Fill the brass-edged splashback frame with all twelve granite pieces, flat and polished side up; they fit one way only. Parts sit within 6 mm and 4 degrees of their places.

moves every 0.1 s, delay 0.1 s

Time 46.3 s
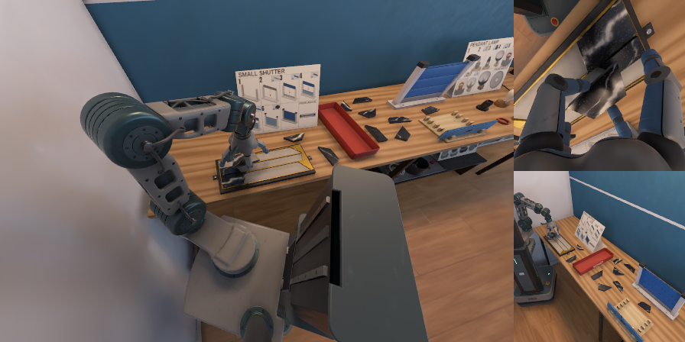C554 R489636363497599515469485594050t500466657i598500655m500535657r402500655e447543304 E426554

R528513474498506502500
R518512483499504501500
R508508492499502500500
R503504497
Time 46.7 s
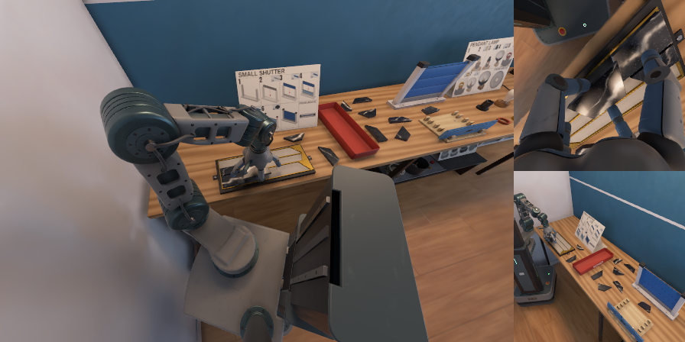C554 R497641355496599514475485596050t500466657i598500655m500535657r402500655e450543307 E426554

hold
R500499500
hold
hold
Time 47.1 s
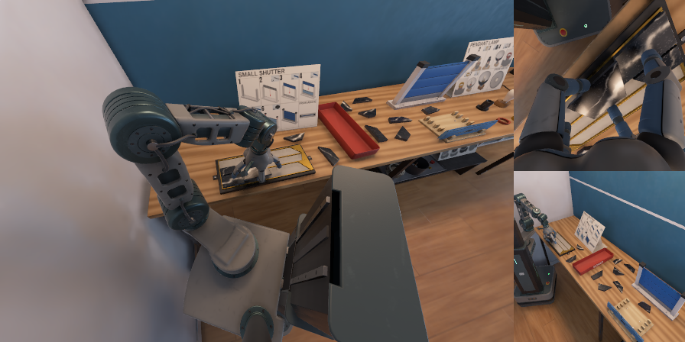C554 R498642355496599514475486596050t500466657i598500655m500535657r402500655e450543307 E426554

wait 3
R501499500t500507498i499500501m500488496r501500501
R502500500499501500500m500489496
Rt500506499m500490497
R501501501i501500500
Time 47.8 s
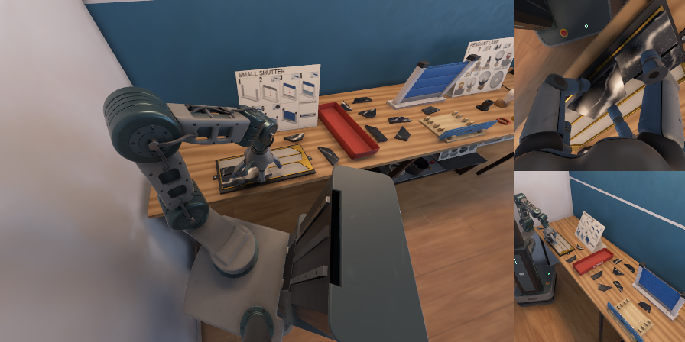C554 R498642355496599513475487596050t500465658i597500656m500535657r403500656e451543307 E426554

R501504501t500506498i502500499m500491497r499500499
R501507500r497500499
R500509500i502500498r497500498
R499508500t500505498i503500498r497500498
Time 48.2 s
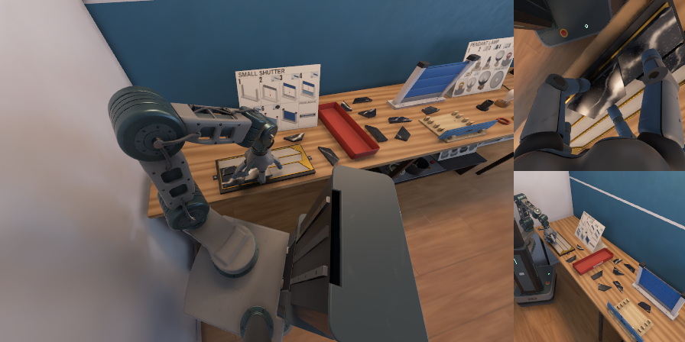C554 R498645355496599513475487596050t500465658i599500655m500535657r400500655e452544308 E426554

R499506500
R499503499i502500499r498500499
R499501497i502500499m500492498r498500499
R499500497499500500500
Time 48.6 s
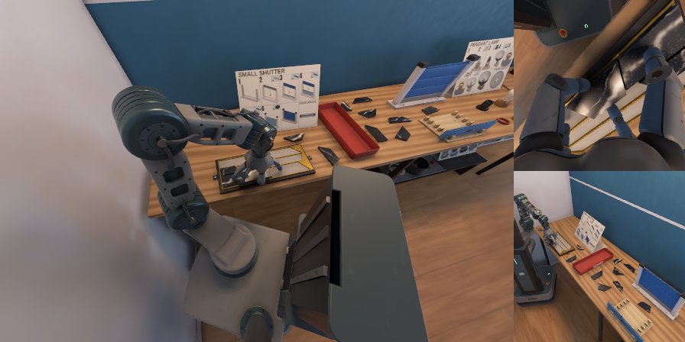C554 R498647355496599513475487596051t500465657i602500653m500535657r398500653e453544309 E426554

R499500498498500500500
R499501499497500499500
R499502501494500498500
R499502502491500498500
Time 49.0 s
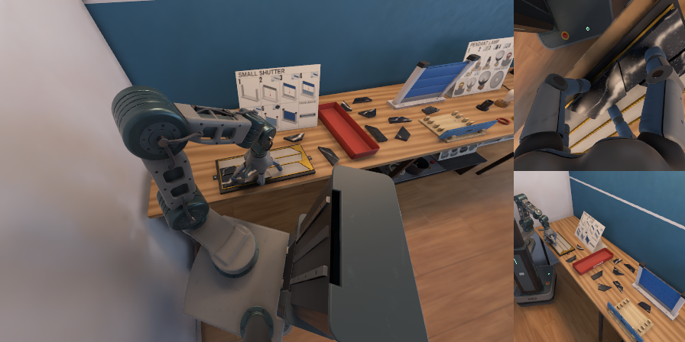C554 R498647355497600508475492597051t500466657i603500653m500536658r397500653e453544310 E426554

R499502502492500498500
R499503501495500498500t500503500i501500500m500493498r499500500
Rt500501500i500500501m500498499
R499502500499500499500t500499500i499500500m500501500r501500500
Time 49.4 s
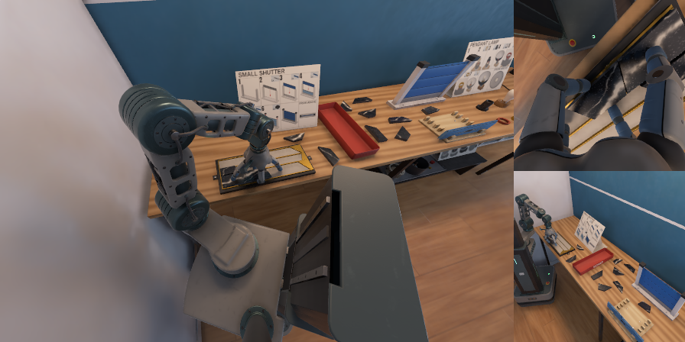C554 R498648355498600499475500597052t500466657i604500653m500537658r396500653e455545313 E426554

Rt500497500i500500499m500503500r501500500
Rt500495500i499500500m500504500
hold
hold
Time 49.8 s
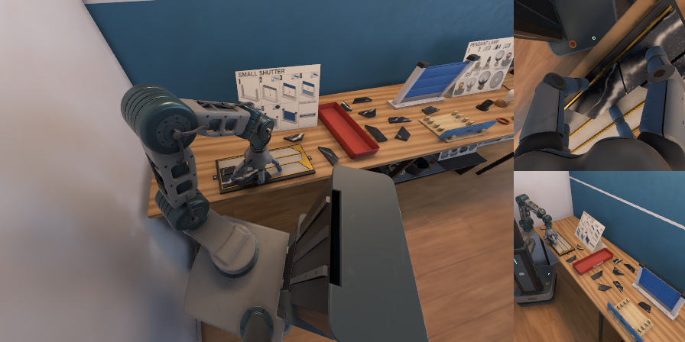C554 R498648355498600499475501597060t500461657i604500652m500541658r398500653e455545313 E426554

hold
Ri499500501
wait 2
R499500500
R499497500t500501500i498500501
R500489500501500498500
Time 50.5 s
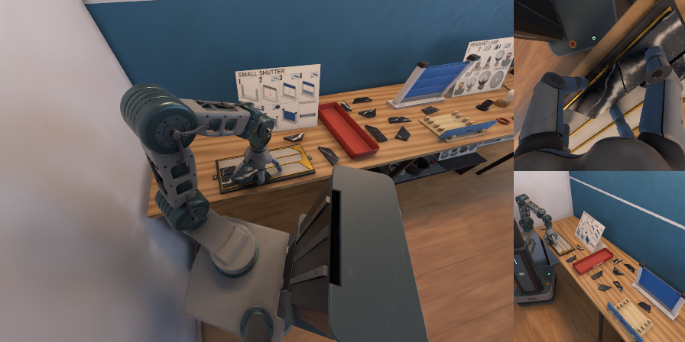C554 R497647355498600499475501597061t500461657i603500653m500541658r398500653e455545312 E426554

R502480501502499497500m500499500
R507470505505498493500i509500495r491500495
R513463509509496488500t500499500i514500491r488500492
R526460515512492483500i514500490m500499499r487500491
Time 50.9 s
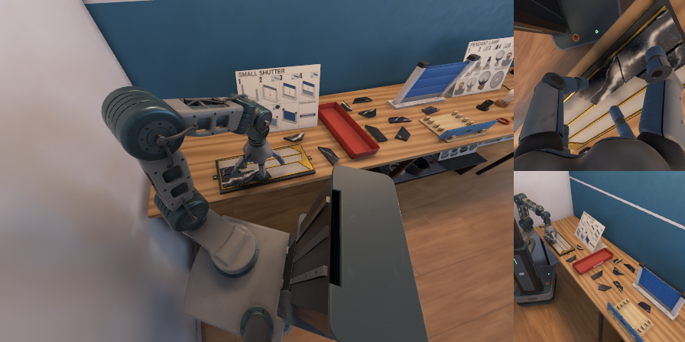C554 R501635357508599506472496596060t500461657i609500649m500541658r391500649e448543306 E426554

R539461521514488479500i513500490r489500492
R553469524510486481500
R561478523505485485500r495500496
R567488521500484490500i504500497r496500497
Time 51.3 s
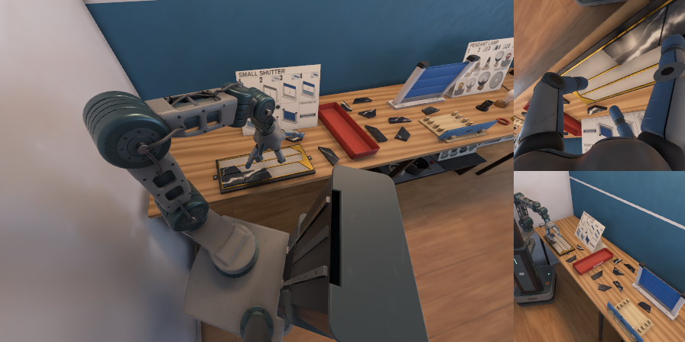C554 R522622367530592524452493587060t500461657i621500640m500540657r380500641e449543307 E426554

R567495518497484492500r496500497
R566500514495485490500
R563503509496486488500
R552504503497489487500
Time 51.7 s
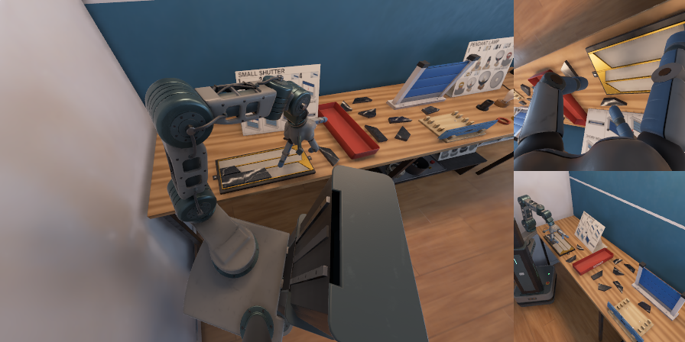C554 R550620373537589526433506574060t500461657i624500638m500540657r376500638e466546319 E426554

R540505500498493487500
R523505499499496490500
R512504498499498495500
R504502499500500498500
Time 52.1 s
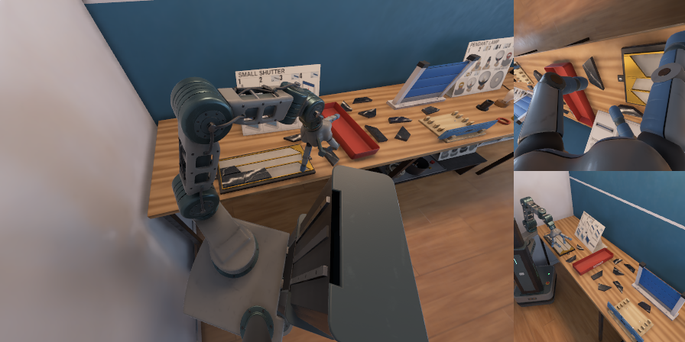C554 R562622373546585527429517568060t500460657i624500638m500540657r376500638e471547322 E426554

hold
hold
hold
hold
B496500503
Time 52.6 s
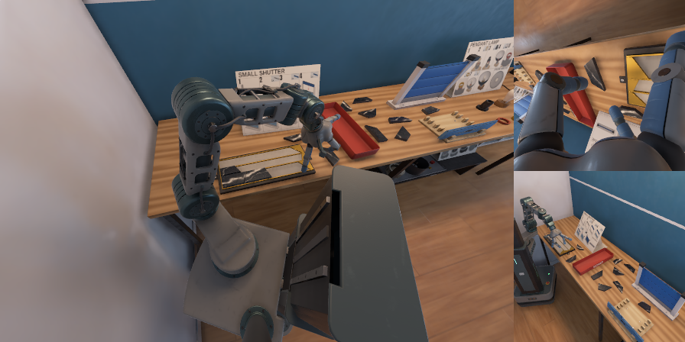C554 R563622373547584527430517569060t500460657i624500638m500540657r376500638e471547322 E426554

B488500509
B478500516
B470499521
B462499527
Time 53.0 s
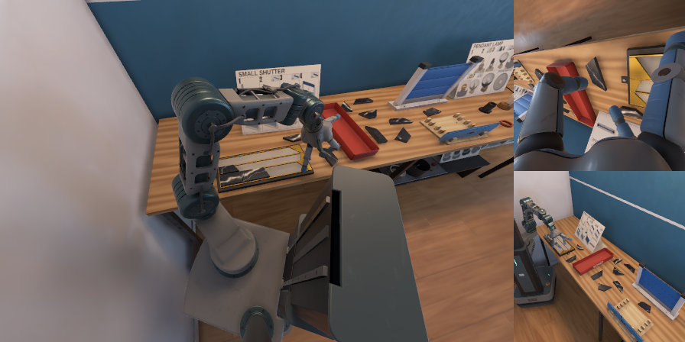C554 R563622373547584527430518569060t500460657i624500638m500540657r376500638e473547321 E426554

R500500500500499500500 B455499531
B449498535
B443498539
B438498542
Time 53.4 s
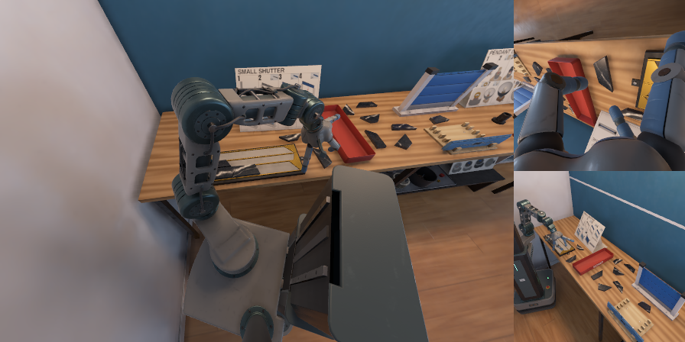C554 R562622373547584527429518568060t500460657i624500638m500540657r376500638e474547320 E426554

B435497544
B433497547
B432497546
B432497546
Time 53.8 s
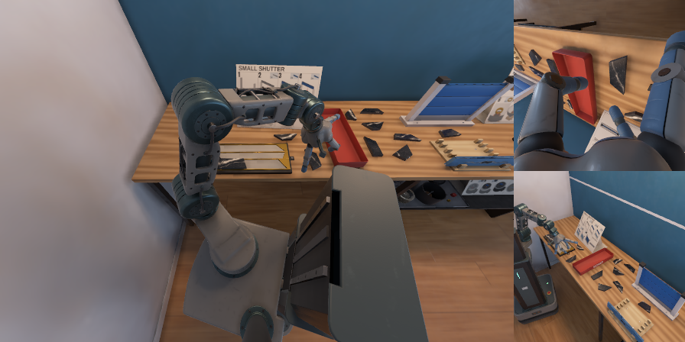C554 R562622373547584527429518568060t500460657i624500638m500540657r376500638e474547320 E426554

B433497547
B435497544
B439497541
B444498538
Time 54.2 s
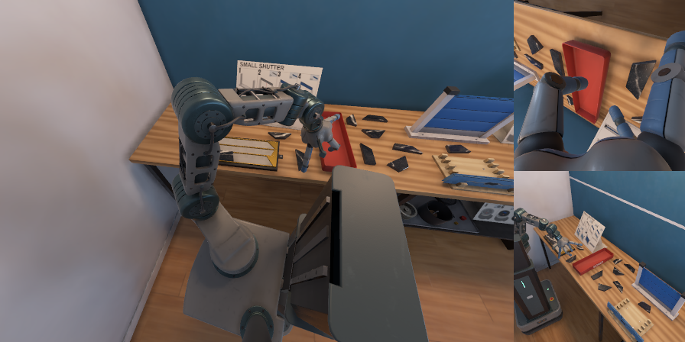C554 R562622373547584527429517568060t500460657i624500638m500540657r376500638e473547320 E426554

B449498534
B455498530
B463499526
B471499519
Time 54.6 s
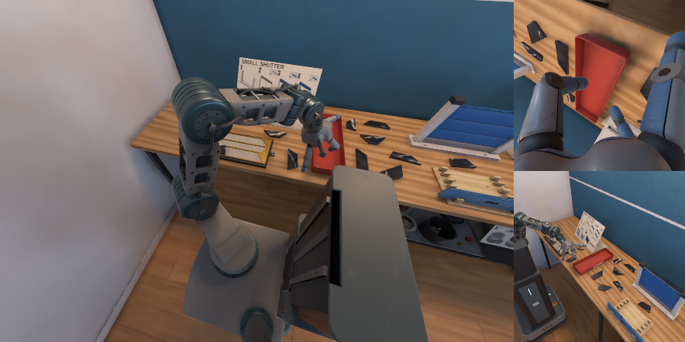C554 R562622373547584527429517568060t500460657i624500638m500540657r376500638e472547321 E426554

B479499514
R500500500 B488499508
hold
hold
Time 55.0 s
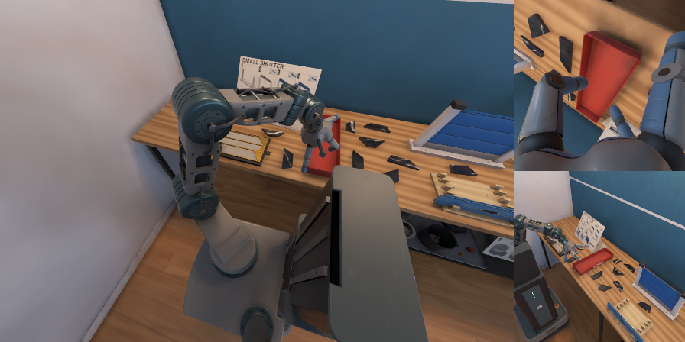C554 R562622373547584527429517568060t500460657i624500638m500540657r376500638e471547322 E426554

hold
hold
R502500500499500501500 B500500500
R506500500497499503500
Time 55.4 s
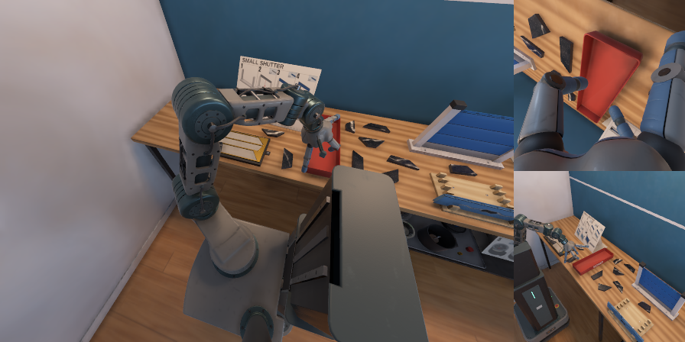C554 R563622373547584527429517568060t500460657i624500638m500540657r376500638e472547322 E426554

R517500501493497507500
R529499503490495510500
R544500504489493509500
R554500503490491507500
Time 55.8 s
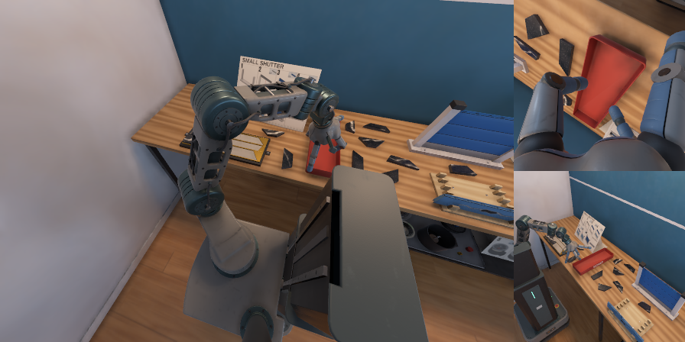C554 R571622373536591519424517562060t500461657i624500638m500540657r376500638e488551330 E426554

R559501503493489504500
R562504503495488502500
R561511503494488504500
R559519504492489509500
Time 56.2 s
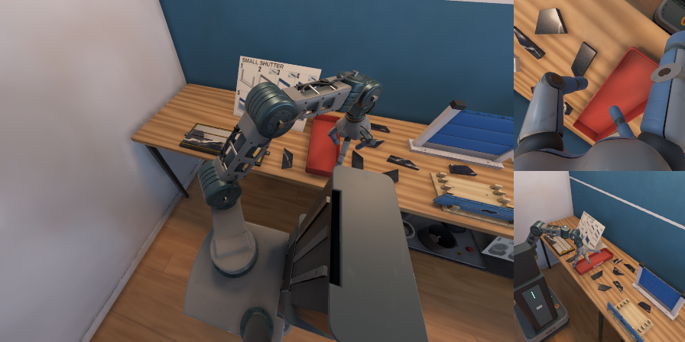C554 R596623374527595514414518547060t500460657i624500638m500540657r376500638e516561338 E426554

R549527504491491514500
R538532502491493517500
R523531501493496514500
R512527500496498508500
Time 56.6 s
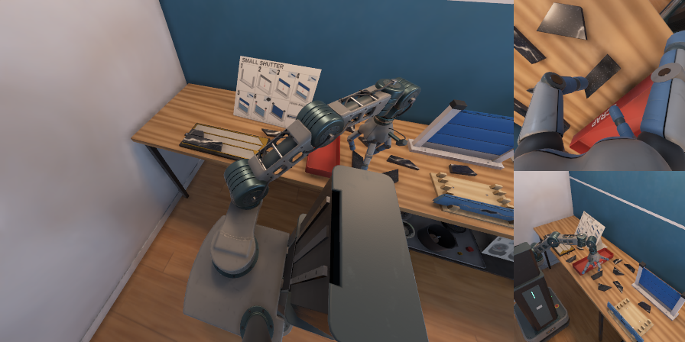C554 R614635375505600502406504534060t500460657i624500638m500540657r376500638e548578343 E426554

R503517501499499503500e513506497
R501509501e504497496
Re499496497
hold
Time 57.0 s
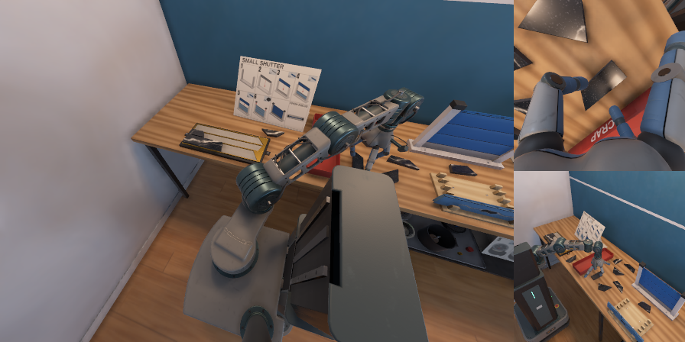C554 R616642375500600500406500533060t500460657i624500638m500540657r376500638e552580343 E426554

hold
hold
R500500500
hold
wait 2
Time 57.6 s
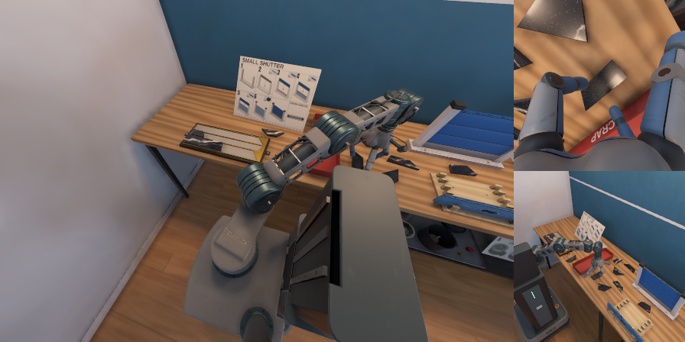C554 R616642375500600500406500533060t500460657i624500638m500540657r376500638e552580342 E426554

R500502499
R500504499
R500510498
R499516498
R499519499t500504499i499500501m500495499r501500501
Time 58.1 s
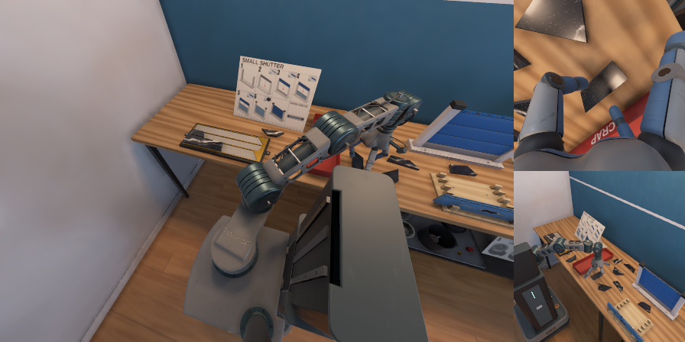C554 R616645375500600500406500533060t500460657i624500638m500540657r376500638e551580343 E426554

R500518499t500503500i499500500m500497500r500500499
R500513500t500503499i499500501m500496499r501500500
R500507500t500499501i501500499m500501501r499500499
Rt500502499i499500501m500496499r500500501
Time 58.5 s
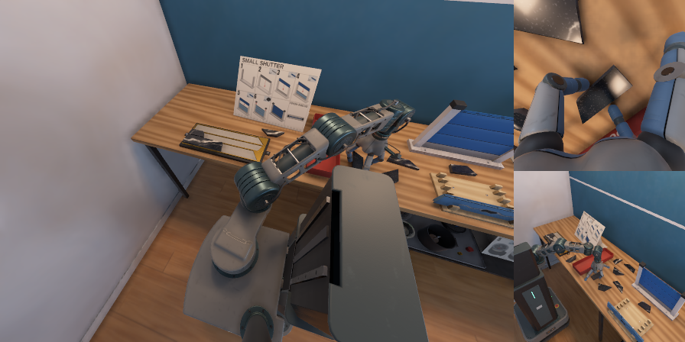C554 R616652375500600500406500533053t500464657i623500639m500536657r377500639e551582343 E426554

Rt500499500i500500499m500501500r499500500
Rm500501500
R500500500t500503501i501500499m500497501
Rt500503501m500497501
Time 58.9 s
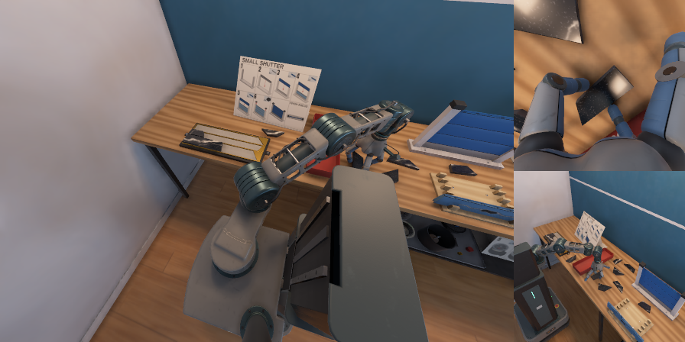C554 R616652375500600500406500533054t500463657i623500638m500536657r376500638e551582343 E426554

Rt500504500m500496500
Rt500505500m500495500
Rt500505500m500495500
Rt500501500m500499500
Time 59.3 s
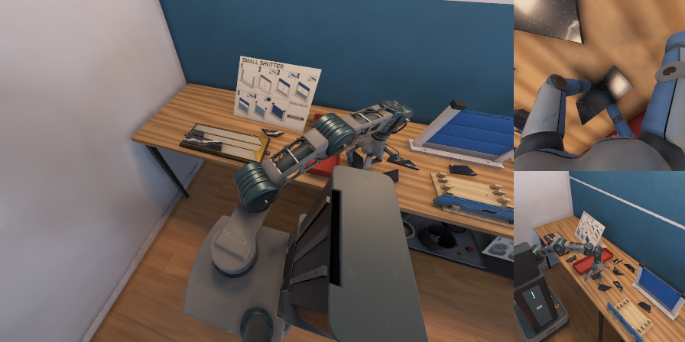C554 R616652375500600500406500533044t500468658i624500638m500532658r376500638e551582343 E426554

Rt500502499i498500502m500495498r501500501
Rt500506497i495500505m500490496r504500504
Rt500508497i493500506m500487495r507500506
Ri493500506r507500506
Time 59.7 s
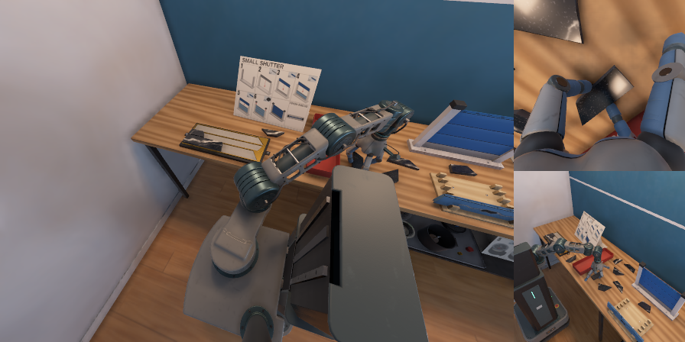C554 R616652375500600500406500533042t500469657i620500642m500531657r380500641e551582343 E426554

Rt500508497i493500505m500487495r507500505
Ri493500505r507500505
Ri493500505r507500505
Ri493500505r507500505
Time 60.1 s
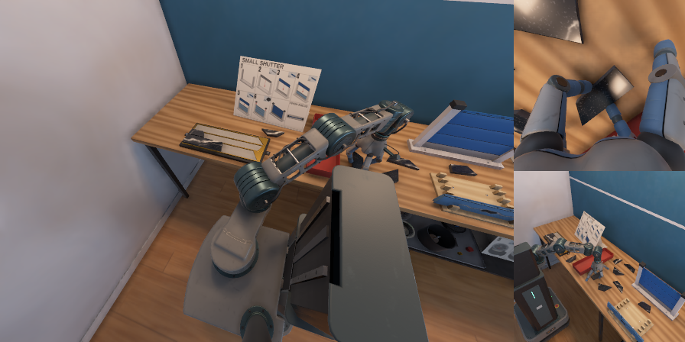C554 R616652375500600500406500533042t500470657i611500648m500531657r388500648e551582343 E426554

Ri493500505r507500505
R500498500
R500497500
R500492500i501500499r499500499
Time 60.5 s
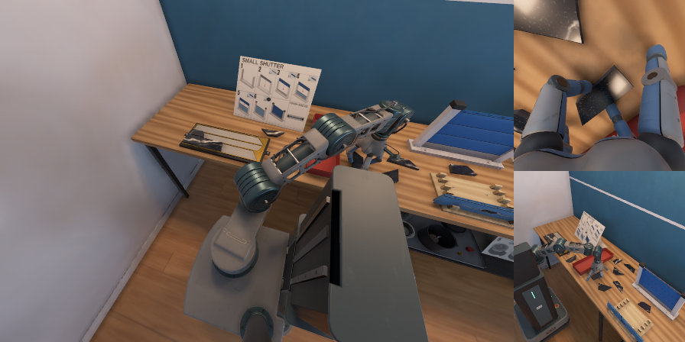C554 R616652375500600500406500533042t500470657i605500653m500531657r395500653e551582343 E426554

R499484499
R495474501500501499500
R489465503501503499500i498500501r503500501
R477460507503505498500i496500502r504500502
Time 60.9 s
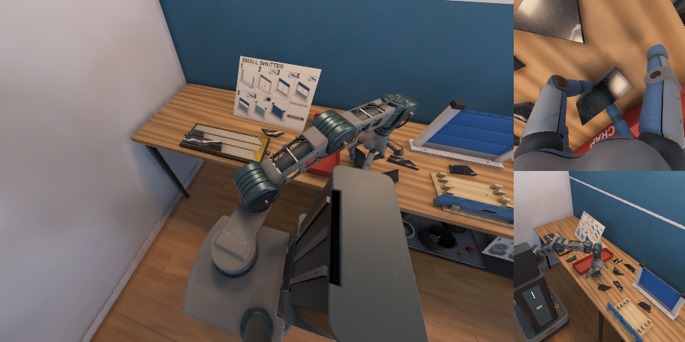C554 R614642375501600501406501535042t500470657i606500652m500531657r394500652e548577342 E426554

R463459509506508496500i496500502r505500503
R449462514509511495500i496500502r506500503
R440469517512513494500i496500502r504500502
R436479517514515493500
